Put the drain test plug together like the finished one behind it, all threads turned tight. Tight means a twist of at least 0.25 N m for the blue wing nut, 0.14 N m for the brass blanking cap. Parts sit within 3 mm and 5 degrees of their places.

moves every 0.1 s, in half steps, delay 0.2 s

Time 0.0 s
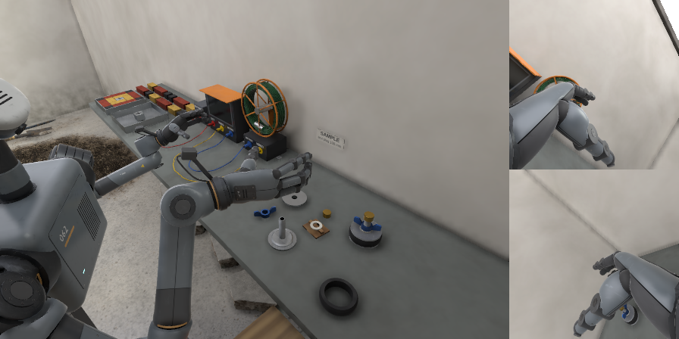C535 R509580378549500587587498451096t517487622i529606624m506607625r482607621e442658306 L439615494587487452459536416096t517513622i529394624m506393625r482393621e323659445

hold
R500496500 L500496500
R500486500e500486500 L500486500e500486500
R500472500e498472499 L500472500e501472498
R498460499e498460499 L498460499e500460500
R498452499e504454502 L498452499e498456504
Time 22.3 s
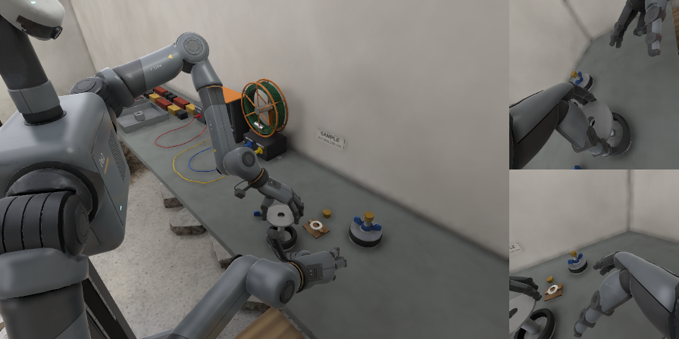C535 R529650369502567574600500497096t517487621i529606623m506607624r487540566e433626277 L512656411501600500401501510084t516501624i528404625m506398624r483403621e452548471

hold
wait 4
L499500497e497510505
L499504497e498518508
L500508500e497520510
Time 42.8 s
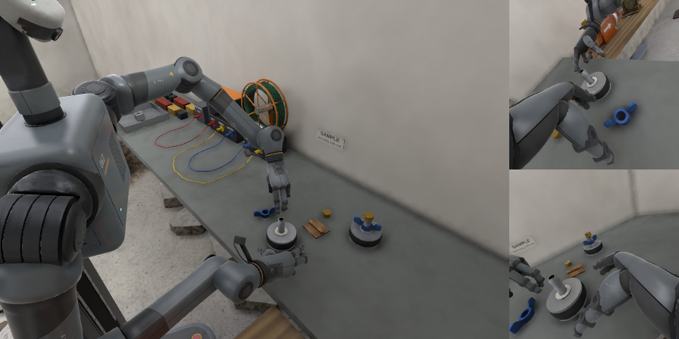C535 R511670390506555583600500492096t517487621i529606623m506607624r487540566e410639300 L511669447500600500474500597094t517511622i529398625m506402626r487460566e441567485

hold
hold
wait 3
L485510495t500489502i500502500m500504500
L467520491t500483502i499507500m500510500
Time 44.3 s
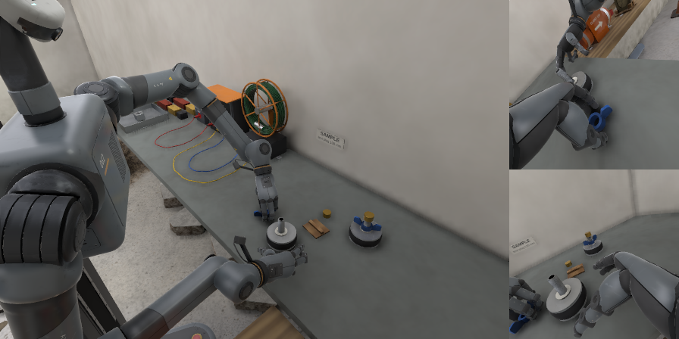C535 R511670390506555583600500492096t517487621i529606623m506607624r487540566e410639300 L500680444500600500474500597049t517485624i527420625m506419625r487460566e437572488

Lt499500500i500505500m500505500r500500499
Lt500500499r500500498
Lt500501500i500503500m500503500r500500501
L501500503t500498500r500500501
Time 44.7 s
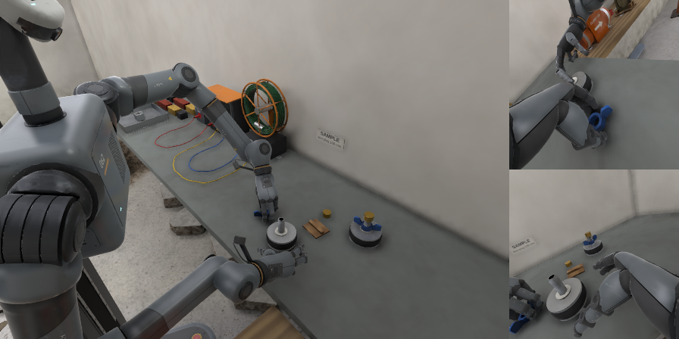C535 R511670390506555583600500492096t517487621i529606623m506607624r487540566e410639300 L500680444500600500474500597047t517484623i527421625m506419625r487460566e437572488

Lt500501501m500502500r500500502
Lt500501500
hold
hold
hold
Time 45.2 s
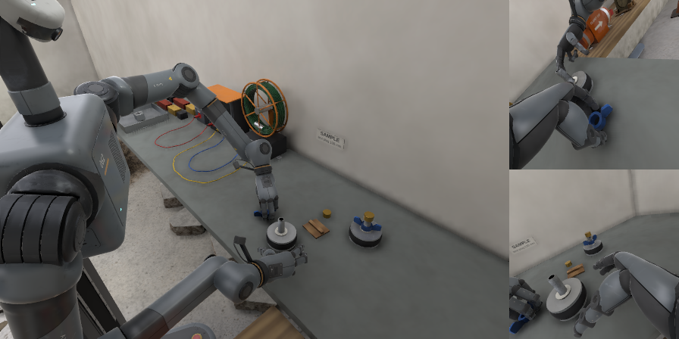C535 R511670390506555583600500492096t517487621i529606623m506607624r487540566e410639300 L501680445500600500474500597045t517484623i526422625m506422625r487460567e437572488

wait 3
Lt500499500i500502500m500502500
Lt500495500i500505500m500505500
L499498497m500505500
Lt500496500i500505500m500505500
Lt500496500i500505500m500505500
Li500505500m500505500
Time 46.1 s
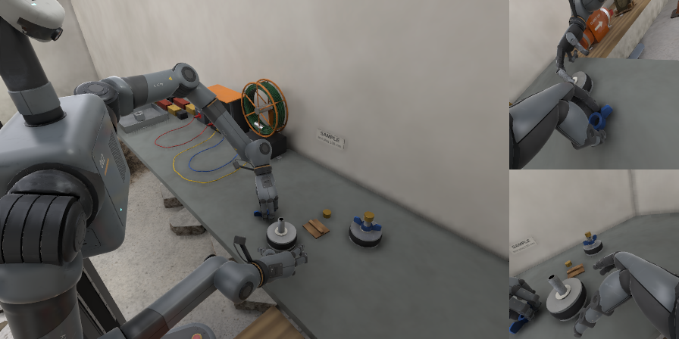C535 R511670390506555583600500492096t517487621i529606623m506607624r487540566e410639300 L500680444500600500474500597036t517480623i526427625m506427625r487460567e437572488

Lt500496500i500505500m500505500
Lt500496500i499505500m500505500
Lt500499500i500501500m500501500
Lt501491498i500504498m500503498r500500498
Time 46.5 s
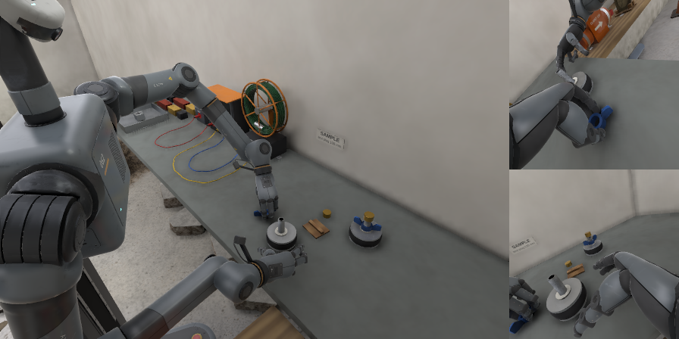C535 R511670390506555583600500492096t517487621i529606623m506607624r487540566e410639300 L500680444500600500474500597028t517477624i525433625m506433625r487460567e437572488

Lt501484496i499507498m500506497r500500497
Lt502480495i499509498m500509497r500500497
Lt501487497i499507499m500506498r500500497
L500482500t501489497i500506498r500500497
L502458496500498500500r500500497
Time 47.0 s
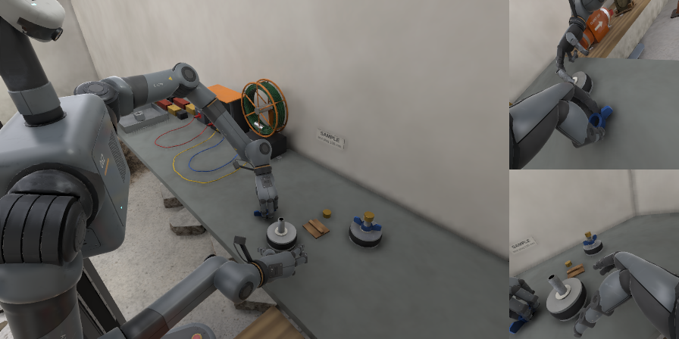C535 R511670390506555583600500492096t517487621i529606623m506607624r487540566e410639300 L500680444500600500474500597025t517475623i525434625m506433624r487460564e437572488

L516434485500492500500r500500497
L531418468500486500500t501487498r500500497
L548414452500478500500t501485497i499507499m500507498
L559422442500474500500t502483496i499508498m500508497r500499498
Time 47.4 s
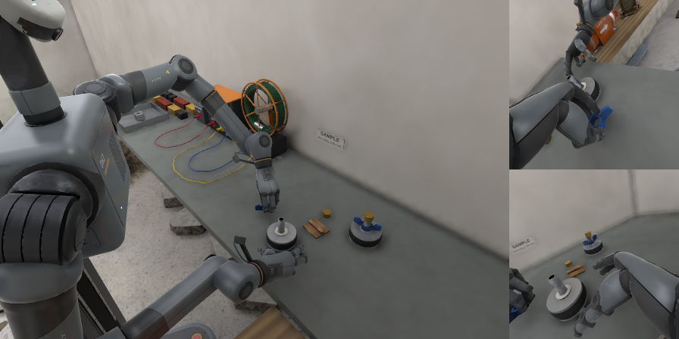C535 R511670391506555583600500492096t517487621i529606623m506607624r487540566e411639300 L503670443500600500470500595026t517476623i525434624m506433624r487460560e437567489

L565442434500472500500t502482495
L566460432500470500500r500499499
L556480445500474500500m500509497r500499499
L541494460501480498500
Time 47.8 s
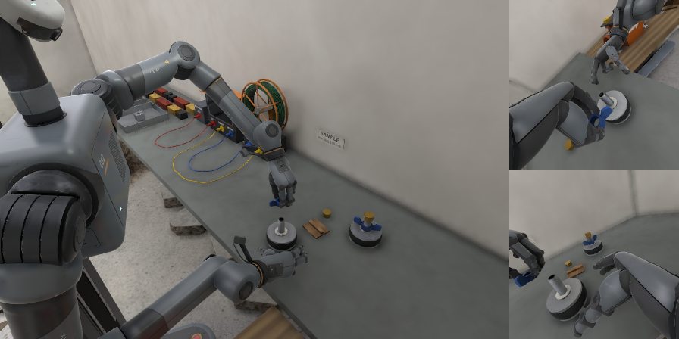C535 R511670390506555583600500492096t517487621i529606623m506607624r487540566e410639300 L515655429500600500452500588025t517475623i525434624m506433624r487459558e442556484

L521500479501490498500
L507498495
hold
hold
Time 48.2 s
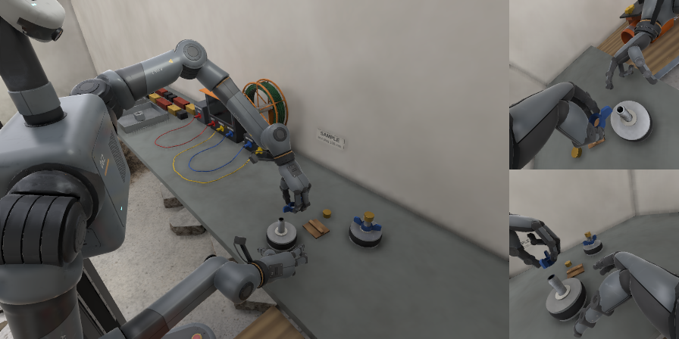C535 R511670390506555583600500492096t517487621i529606623m506607624r487540566e410639300 L523653422500600500442500581025t517475623i525434624m506433624r487458557e449554477

hold
hold
hold
L500500500500498500500
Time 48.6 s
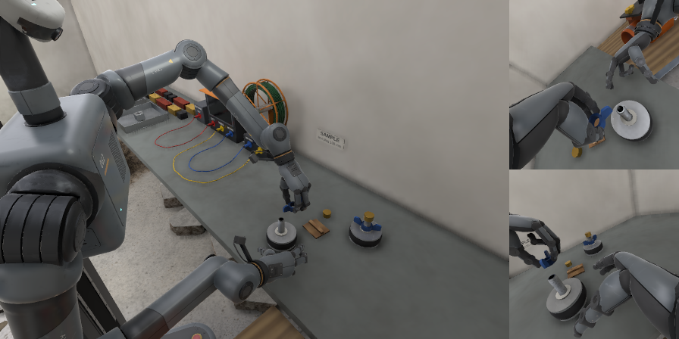C535 R511670390506555583600500492096t517487621i529606623m506607624r487540566e410639300 L523653422500600500442500581025t517475623i525434624m506433624r487458557e449554477

hold
hold
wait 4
L487500489
L475500479
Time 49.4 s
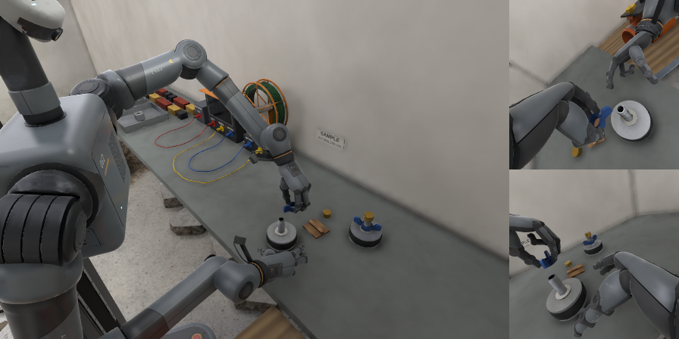C535 R511670390506555583600500492096t517487621i529606623m506607624r487540566e411639300 L523654422500600500441500581025t517475623i525434624m506433624r487458557e449554477

L464502469499502502500
L461502466
L467506471
L476508480
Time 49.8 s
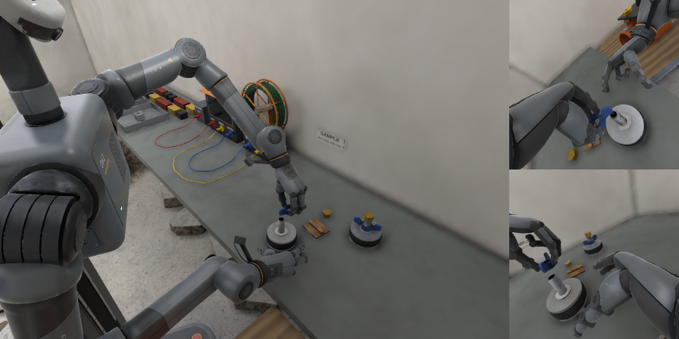C535 R511670390506555583600500492096t517487621i529606623m506607624r487540566e411639300 L518654418500600500442500581025t517475623i525434624m506433624r487458557e448552477

L486506489
hold
hold
hold
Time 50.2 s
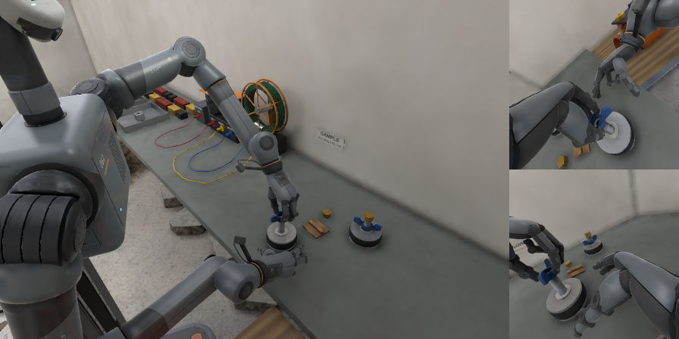C535 R511670390506555583600500492096t517487621i529606623m506607624r487540566e410639300 L513655413499600500442500581025t517475623i525434624m506433624r487458557e448552477

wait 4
L499500502
L499504502
L500508500
L500510500
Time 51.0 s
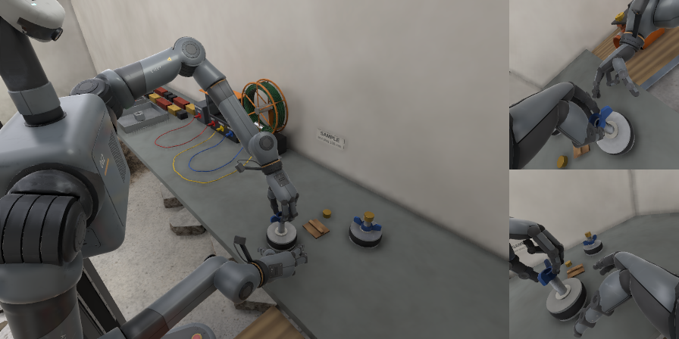C535 R511670390506555583600500492096t517487621i529606623m506607624r487540566e410639300 L513656413499600500442500581025t517475623i525434624m506433624r487458557e448552477

L500510500
L498508499
hold
hold
